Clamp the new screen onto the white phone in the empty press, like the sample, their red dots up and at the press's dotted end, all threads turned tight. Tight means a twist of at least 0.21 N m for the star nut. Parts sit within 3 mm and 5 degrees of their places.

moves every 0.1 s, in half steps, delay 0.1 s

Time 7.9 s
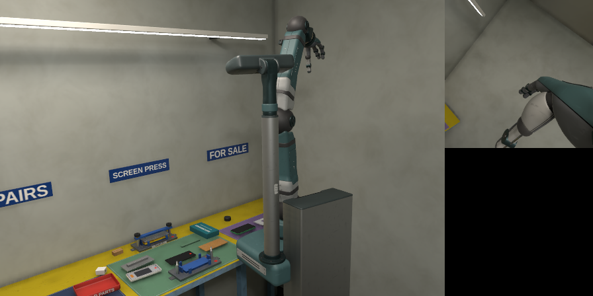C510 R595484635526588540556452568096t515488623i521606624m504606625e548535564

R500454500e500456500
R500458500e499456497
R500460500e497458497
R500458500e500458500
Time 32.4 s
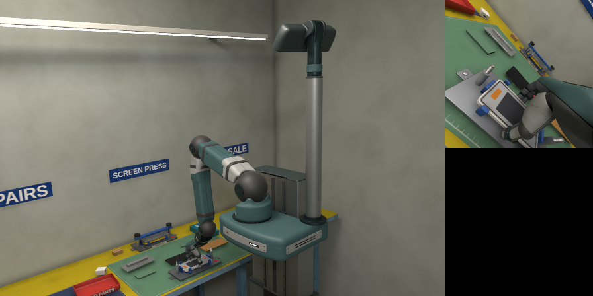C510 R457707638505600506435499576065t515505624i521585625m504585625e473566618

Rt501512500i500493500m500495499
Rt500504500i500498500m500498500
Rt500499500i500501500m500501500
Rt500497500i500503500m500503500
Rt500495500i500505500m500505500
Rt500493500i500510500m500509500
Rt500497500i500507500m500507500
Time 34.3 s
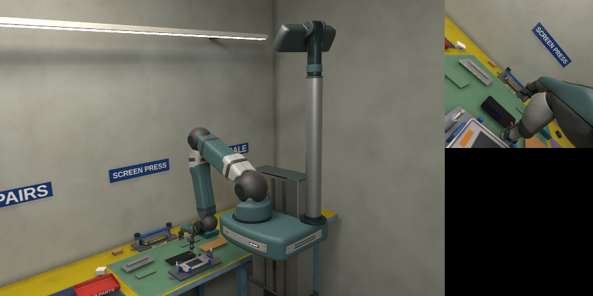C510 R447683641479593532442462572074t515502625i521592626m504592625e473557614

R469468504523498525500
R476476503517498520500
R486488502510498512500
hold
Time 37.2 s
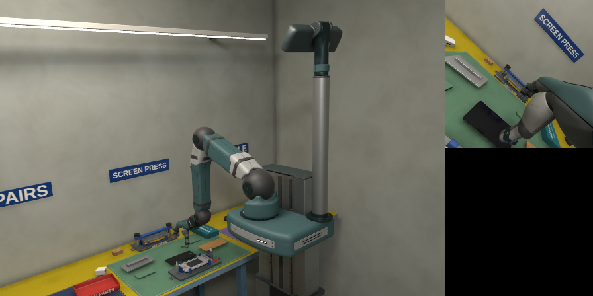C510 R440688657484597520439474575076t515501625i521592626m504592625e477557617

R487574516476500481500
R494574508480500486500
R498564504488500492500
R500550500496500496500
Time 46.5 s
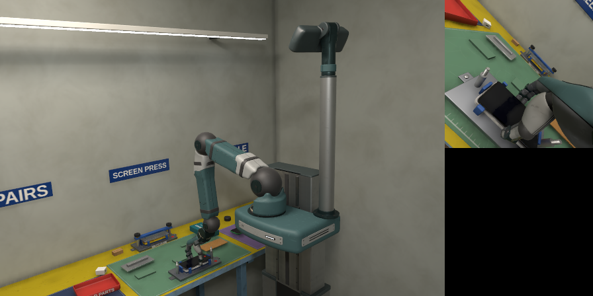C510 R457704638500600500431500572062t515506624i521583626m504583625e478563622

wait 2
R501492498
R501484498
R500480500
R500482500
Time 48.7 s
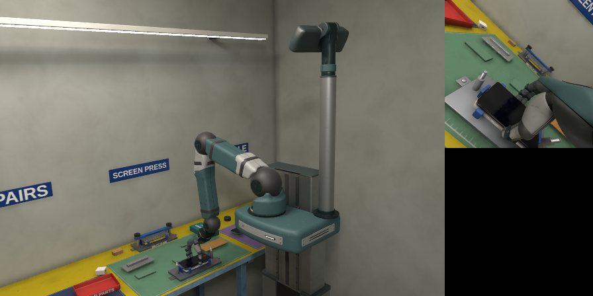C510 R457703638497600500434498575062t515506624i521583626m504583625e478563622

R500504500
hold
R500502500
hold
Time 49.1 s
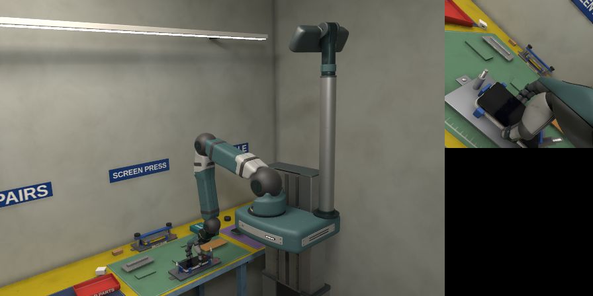C510 R457704638497600500434498575062t515505624i521583626m504583625e478564622

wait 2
Rt500503500i500498500m500499500
Rt500499500i500499500m500499500
Rt500498500i500502500m500502500
Rt500496500i500505500m500505500
Rt500495500i500509500m500510500
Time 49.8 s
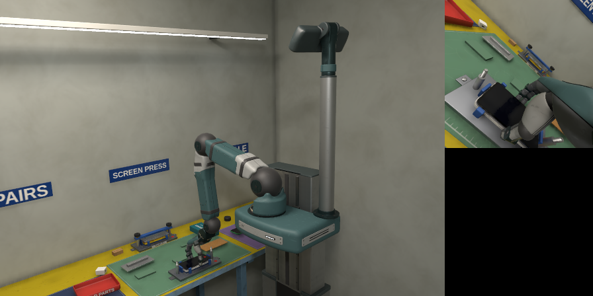C510 R457704638497600500434498575064t515504624i521583626m504583626e478564622

Rt500497500i500507500m500508500
Rt501500500m500504500
Rt500502500
hold
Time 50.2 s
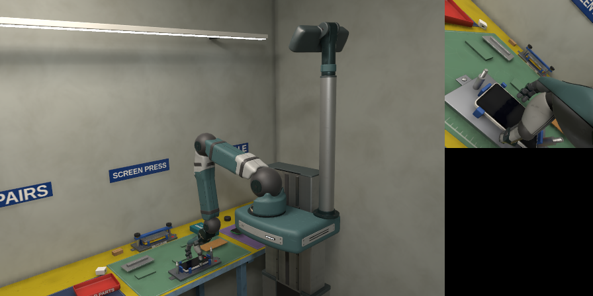C510 R457704638497600500434498575075t515501624i521592626m504592626e478564622

hold
R500480500502500501500t500499500m500501500
R500458500504500504500t500498500i500503500m500503500
R499432506512500508500
R499422511516500513500
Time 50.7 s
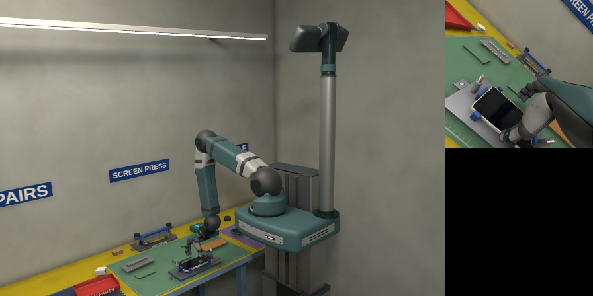C510 R457699638495600502434495575078t515500624i521593626m504593626e479561621

R497432519522500518500
R496452525528502521500
R494464529528502523500
R494468530528502523500
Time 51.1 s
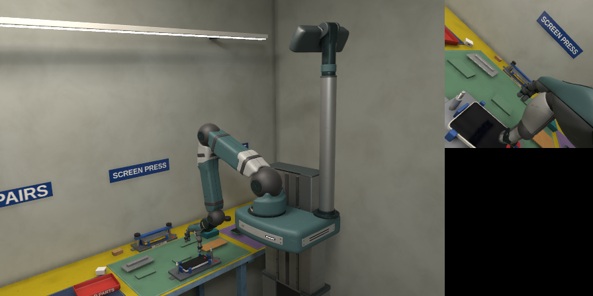C510 R456686643482597518436474573080t515500624i521594626m504595626e482554620

R496468529530502524500
R496468529530504524500
R498472526526502520500
R498480521520502514500
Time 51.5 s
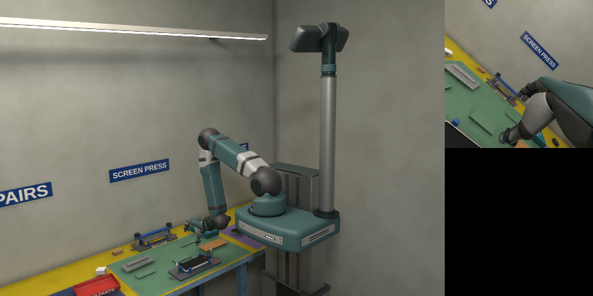C510 R454679650467587537444450566080t515500624i521594626m504595626e482559623

R501490512512502508500
R500496504
hold
hold
B499500500
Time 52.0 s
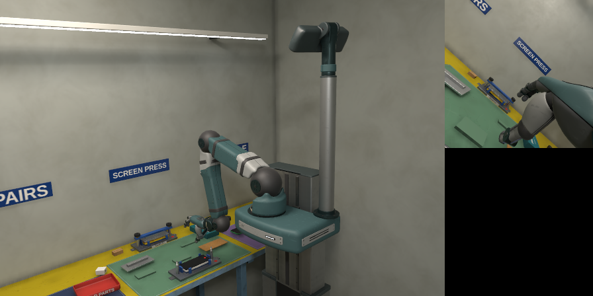C510 R454677652463582544447443563080t515500624i521594626m504595626e482562624

B492500500
B478500500
B462500500
B449500500
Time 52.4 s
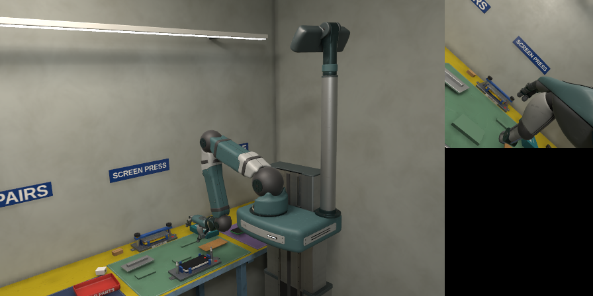C510 R457677655464582544447443563080t515500624i521594626m504595626e485562627

B441500501
B439500501
B442500501
B448500500
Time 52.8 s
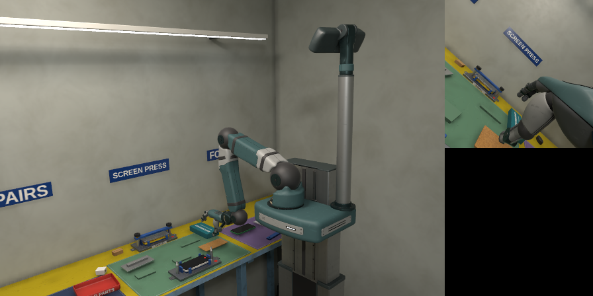C510 R476677671463582543447443563080t515500624i521594626m504595626e502562641

B459500500
B474500500
hold
hold
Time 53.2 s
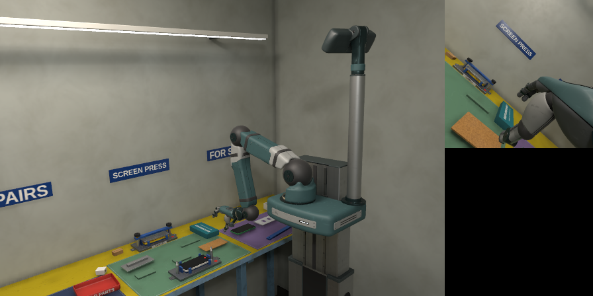C510 R488677681463582543447443563080t515500624i521594626m504595626e515562652

hold
hold
hold
hold
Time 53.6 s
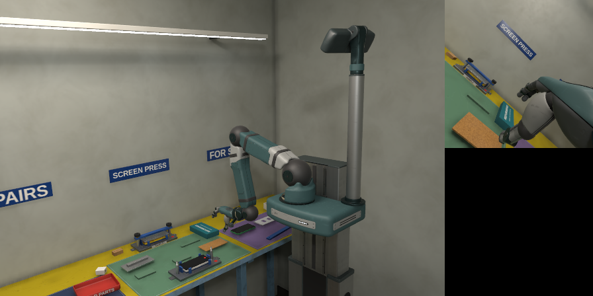C510 R487677680463582543447443563080t515500624i521594626m504595626e515562652

hold
R492508507494500495500
R486516518488500489500
R478526525480500483500
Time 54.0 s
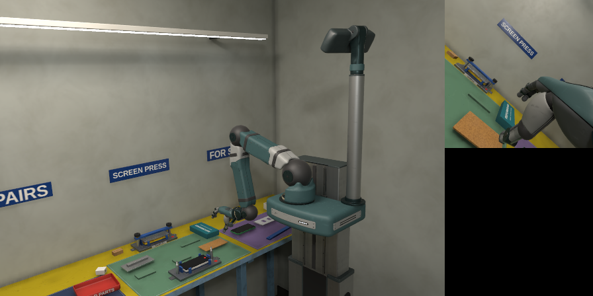C510 R486678681465584541446446564080t515500624i521594626m504595626e516562652

R474530529475500478500
R473532531473500477500
R472532533473500477500
R473538531473500477500
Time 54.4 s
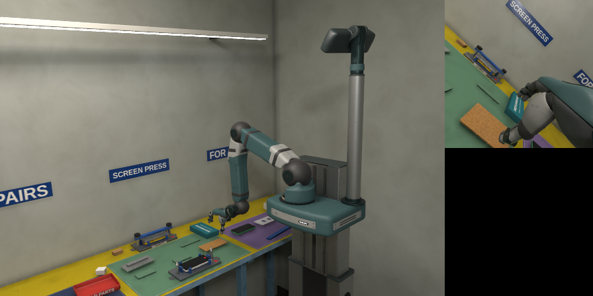C510 R482685686478594526439466572080t515500624i521594626m504595626e517557651

R474544529473500477500
R479560523475500478500
R487574516476500481500
R494574508483500485500
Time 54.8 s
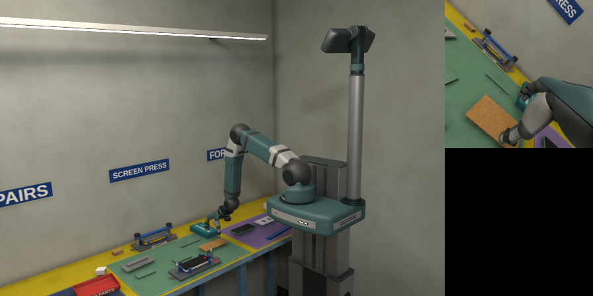C510 R477696691493599508436489576080t515500624i521594626m504595626e516559651

R498564504489500490500
R500550500
R500538500498500499500
R500524500
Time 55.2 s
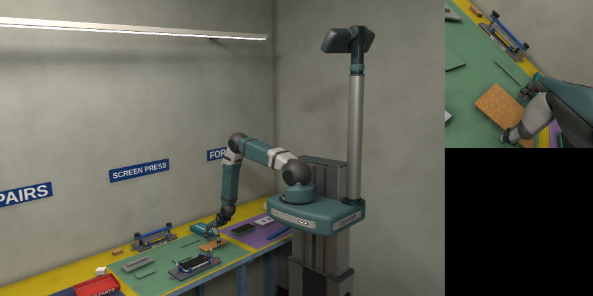C510 R477708692499600501435498576080t515500624i521594626m504595626e514570654

R500516500
hold
hold
hold
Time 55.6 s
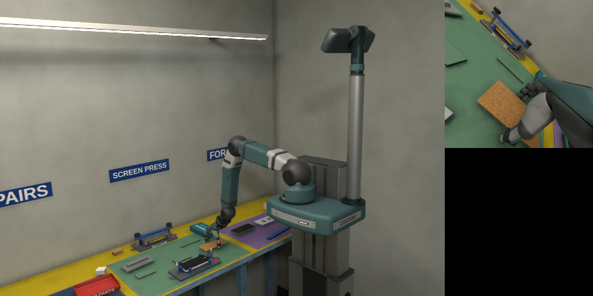C510 R477711692499600501435498576080t515500624i521594626m504595626e513573655

Rt500506500i500497499m500495499
hold
Rt500506500i500497500m500495500
Rt500505500i500494500m500495500
Rt500505500i500494500m500495500
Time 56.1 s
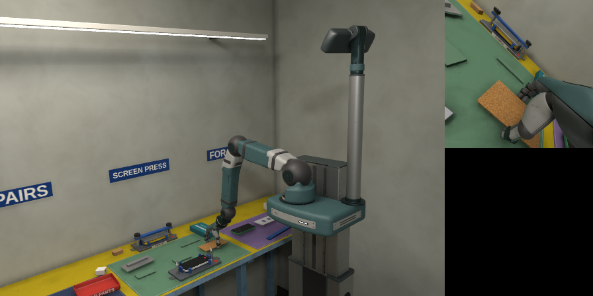C510 R477711692499600501435498576071t515505624i521591625m504590625e513573655

Rt500505500m500495500
Rt500502500i500499500m501500500
Rt500506500i500498500m500499500
hold
Rt500507500i500497500m500498500
Ri500496500
hold
R500494500
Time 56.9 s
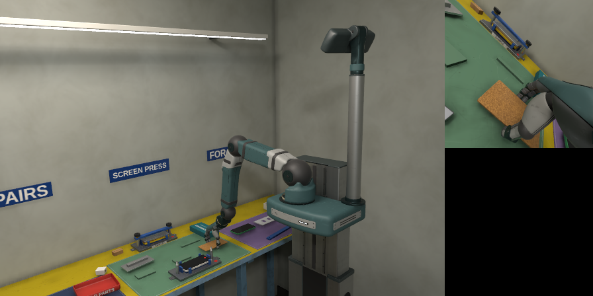C510 R477711692499600501435498576065t515507624i521588625m504588625e513573655

R502484501
R502466501
R500448500
R500430500
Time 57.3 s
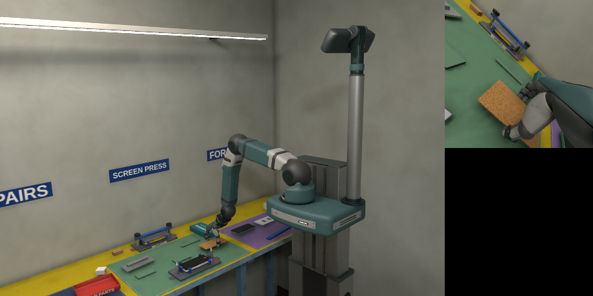C510 R477708692499600501435498576065t515507624i521587625m504588625e514570654

R500414500
R500414500
R501426498
R501452498
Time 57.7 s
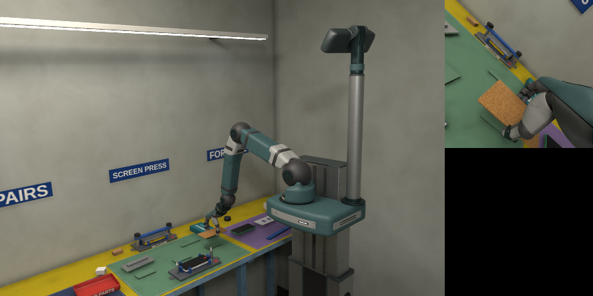C510 R477692692499600502435498576065t515507624i521587625m504588625e517556650

R498476499
hold
hold
hold
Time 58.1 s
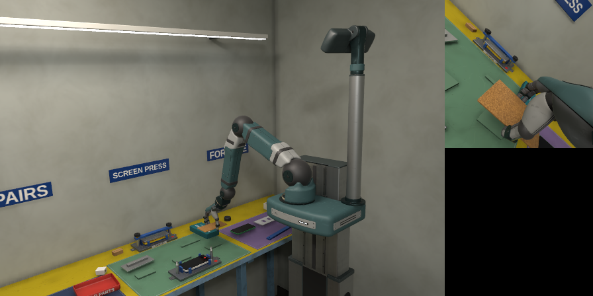C510 R477685692499600501435498576065t515507624i521587625m504588625e519550648

B503500500
B513500500
R500500500 B528500500
B543500500
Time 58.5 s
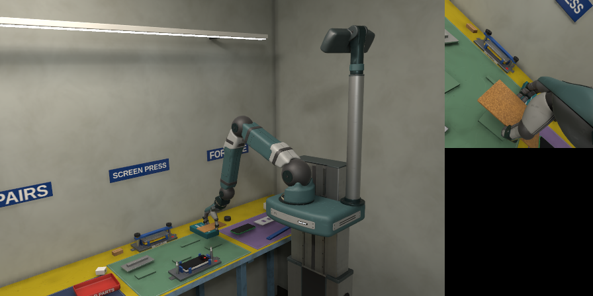C510 R475685690499600501435498576065t515507624i521587625m504588625e517550647

B554500500
B561500500
B564500500
B564500501
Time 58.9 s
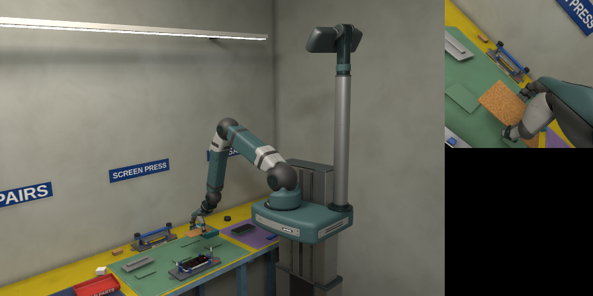C510 R458685675499600501435498576065t515507624i521587625m504588625e502550634

B560500501
B552500500
B540500500
B526500500
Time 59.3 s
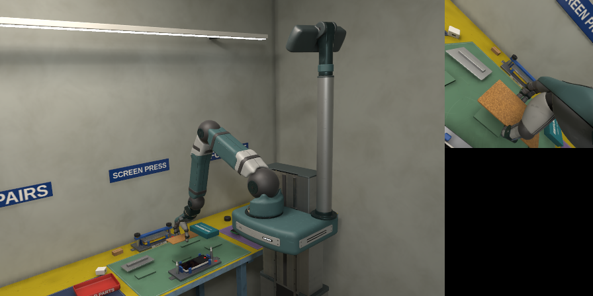C510 R439685660499600501435498576065t515507624i521587625m504588625e483550618

B512500500
hold
Rt501506500m500497500
R500500500
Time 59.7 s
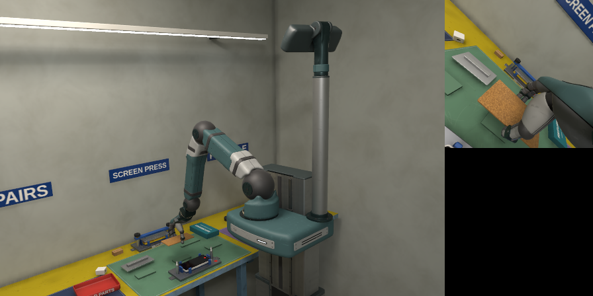C510 R436685657499600501435498576065t515507624i521587625m504588625e478550614

hold
hold
hold
hold
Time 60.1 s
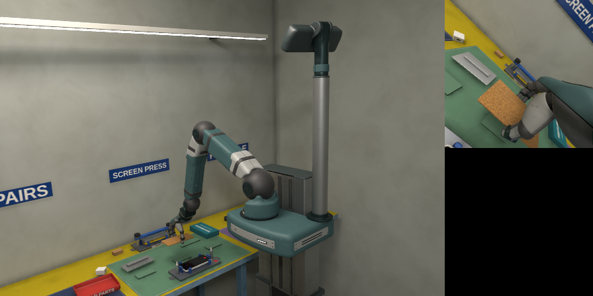C510 R436685657499600501435498576065t516507624i521587625m504587625e478550614

R516500486
R532500469501500498500
R550500456
R559500447
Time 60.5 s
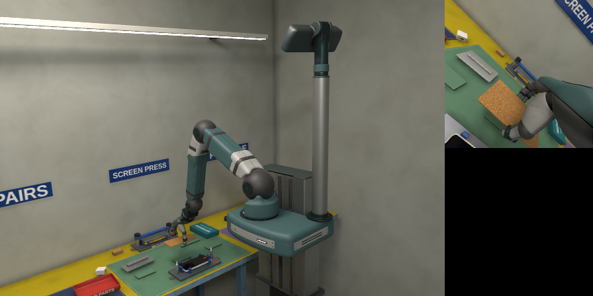C510 R440685653500600502435499576065t516507624i521587625m504588625e479549614

R563500442501500498500
R561504442502498496500
R556520448
R543540459
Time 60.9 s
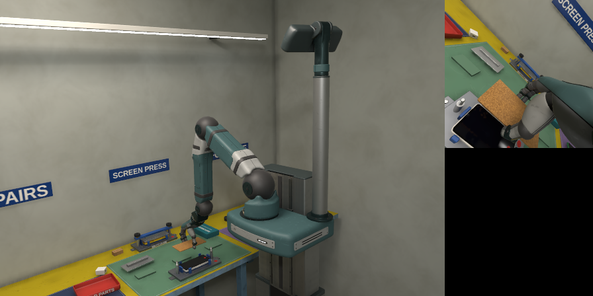C510 R453686642501600503434498576065t516507624i521587625m504587625e481546613

R525556477
R509558491500500500500
R501548498
R500532500
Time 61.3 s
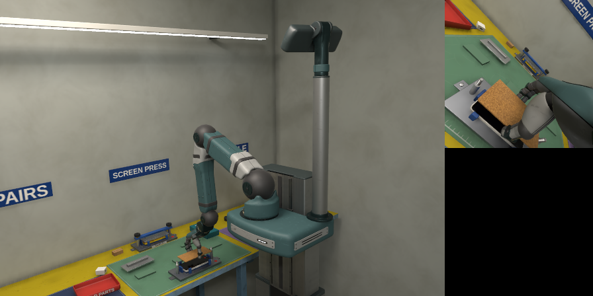C510 R457697637501600503435499576065t516507624i521587625m504587625e478555617

R500516500
hold
hold
hold
R499508502
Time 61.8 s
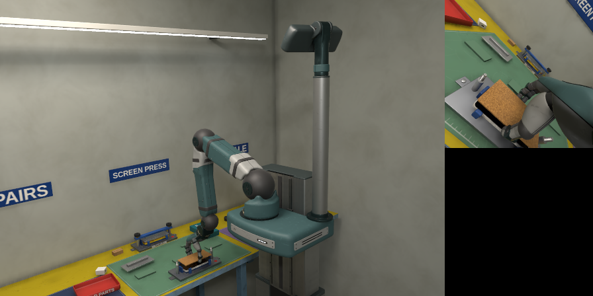C510 R457700637501600503435498576065t516507624i521587625m504587625e477559618

R499516502499498497500
R499520502
R500518500
R500514500
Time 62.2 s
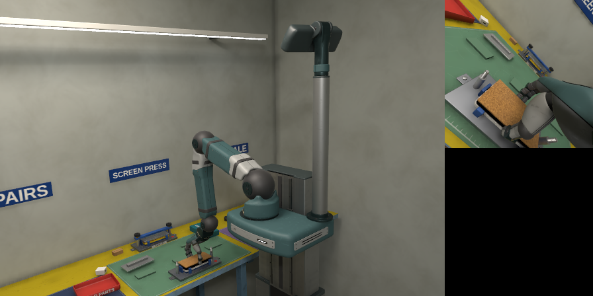C510 R457703638502600503434500575065t516507624i521587625m504587625e476562619

R500512500
R500508500
R500506500
hold
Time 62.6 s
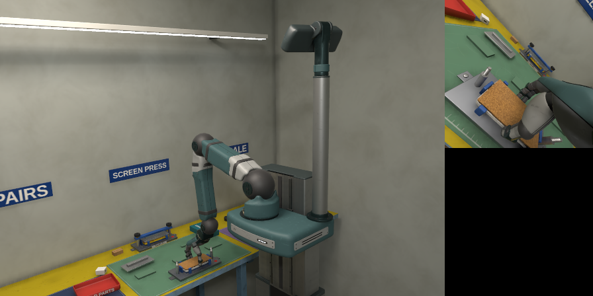C510 R457705638502600503434499575065t516507624i521587625m504587625e476564620

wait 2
Rt500503500i500498500m500499500
Rt500501500i500500501m500499500
Rt500498500i500502500m500502500
Rt500496500i500504500m500505500
Rt500493500i500507499m500508500
Ri500505500m500505500
hold
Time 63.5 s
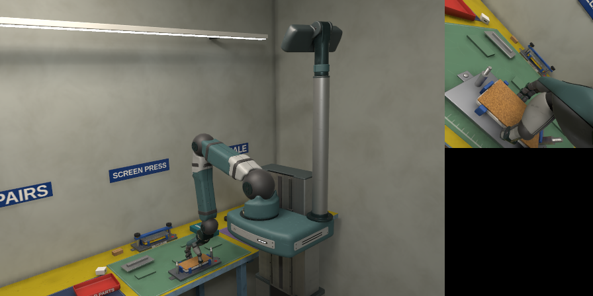C510 R457705638502600503434499575074t516503624i521591625m504592625e476565620

Rt500499500
R501488498
R501468498503502504500
R493444505507502508500t500513500i500487500m500488500
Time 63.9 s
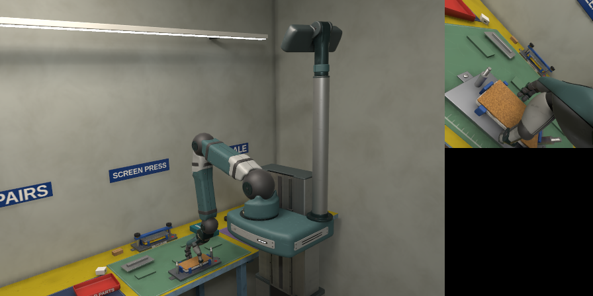C510 R457704638502600503434499575080t516499624i521594625m504594625e476564620

R477424518515500514500
R457424532521500520500t500513500i500488500m500488500
R439442541526498524500t499511500i500488500m500488500
R426460548528496528500t499510500i500489500m500488500
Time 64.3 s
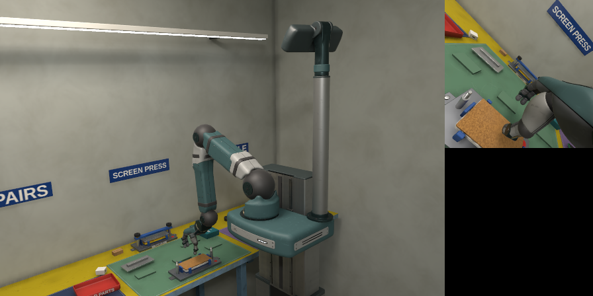C510 R453691641493599512435486575056t516511624i521582625m504583625e478555616

R423466550530496529500t500509500i500495500m500495500
R424466547528496528500t500502500i500496500m500496500
R423464546528496528500t500502500
R428468540527496527500i500497500
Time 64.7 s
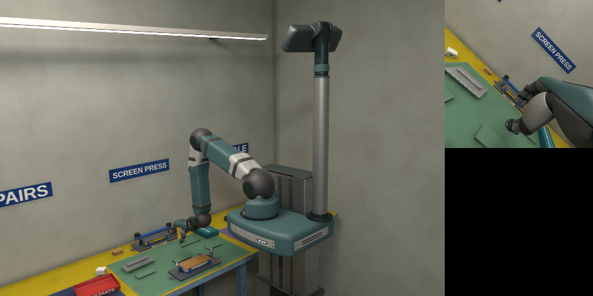C510 R435682653472590533439457566037t515521624i521573625m504573625e474558615

R439474532522496523500t500504499i500496499m500497499
R458482521514498516500t500501500i500499500m500499500
R480492508507498508500i500501500
R495498502m500501500
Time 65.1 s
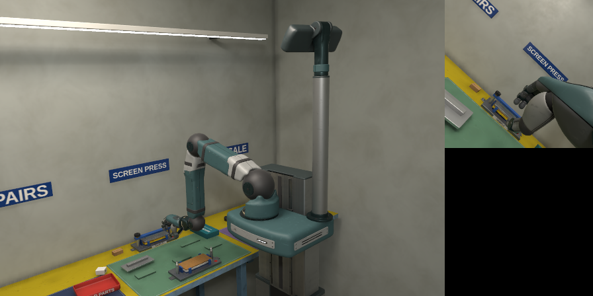C510 R423677660459580543445440558032t515523624i521569625m504571625e471563615

hold
hold
B504500500
B516500500
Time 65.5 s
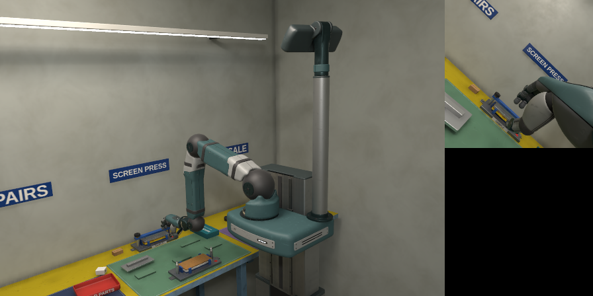C510 R423677660459580543445440558034t515522624i521571625m504571625e471564615

B532500500
B546500500
B554500500
B555500500
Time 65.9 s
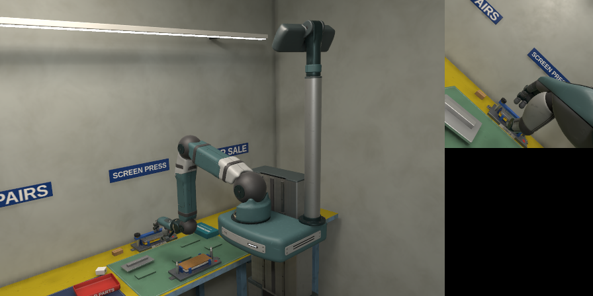C510 R412677651459580543445440558034t515522624i521571625m504571625e462564608

B550500501
B537500501
B521500500
hold
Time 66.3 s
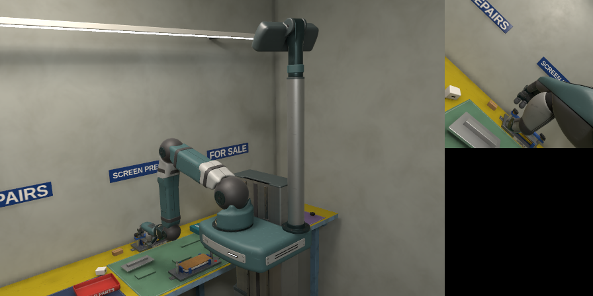C510 R399677639459580544445440558034t515522624i521571625m504571625e447564595

hold
hold
hold
hold
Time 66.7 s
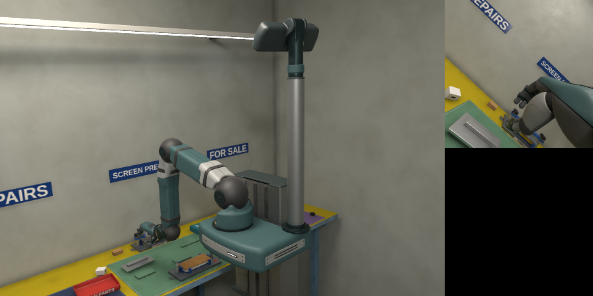C510 R398677639459580543445440558034t515522624i521571625m504571625e446564594

hold
hold
hold
hold
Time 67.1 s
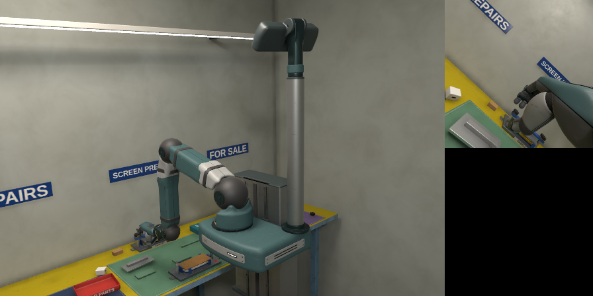C510 R398677639459580543445440558034t515522624i521571625m504571625e446564594

R492506507494500495500
R486512515486500488500
R477518524480500481500
R471520526476500477500
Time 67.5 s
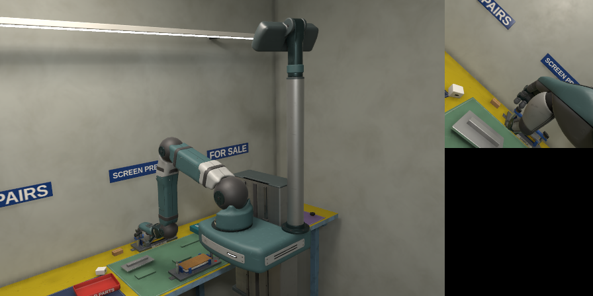C510 R396679640463585538442447561034t515522624i521571625m504571625e446563594

R469522529474500476500
R469524529474500476500
R471528530473500475500
R473534527473500473500
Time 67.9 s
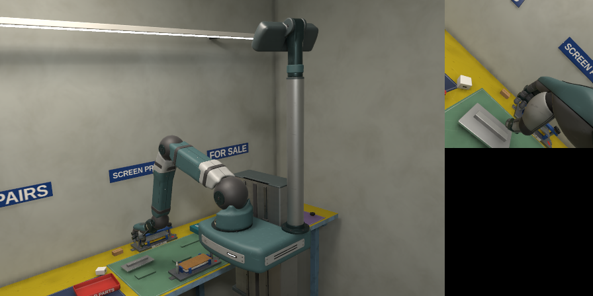C510 R391684646478595522434469569034t515522624i521571625m504571625e446561593

R477550522474500476500
R484570514476500477500
R491574509482500482500
R498566504488500487500
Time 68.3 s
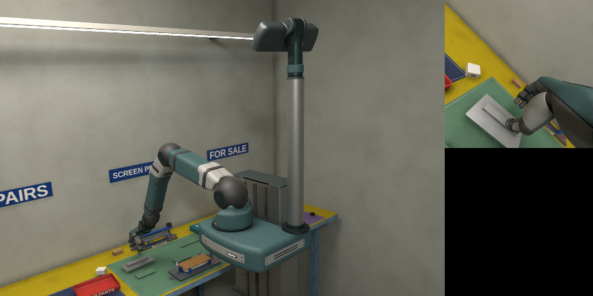C510 R387694649493600506431491572034t515522624i521571625m504571625e444569595

R500552500
R501540498498500499500
R500526500
R500516500
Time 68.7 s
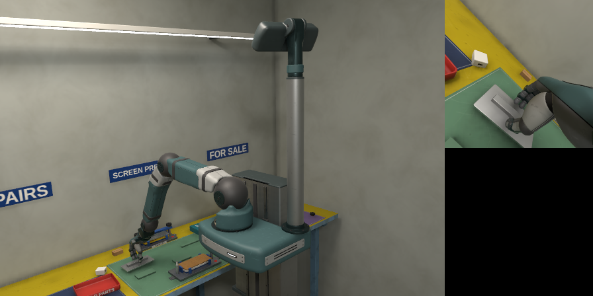C510 R387705649499600501431499572034t515522624i521571625m504571625e443579596

hold
hold
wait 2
Rt500505500i500495500m500496500
hold
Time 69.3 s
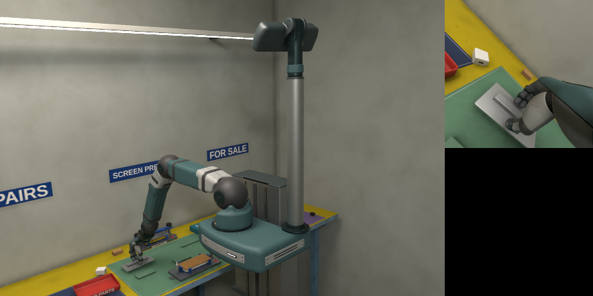C510 R387708649499600501431499572034t515522624i521571625m504571625e443581597

Rt500505500i500495500m500496500
Rt500504500i500495500m500496500
Rt500504500i500495500m500496500
Rt500504500i500495500m500496500
